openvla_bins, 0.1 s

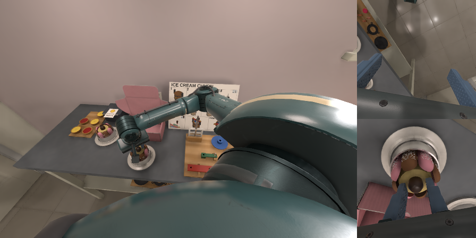R -190 136 555, -13 53 84, -84 39 -38, 31. L -353 168 106, 0 71 71, -73 49 -49, 110. Base. Head -43 45. Camera 580, 0 -71 -70

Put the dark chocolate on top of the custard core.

128 128 128 128 128 128 89 128 128 128 128 128 128 255 128 128 128 128 128
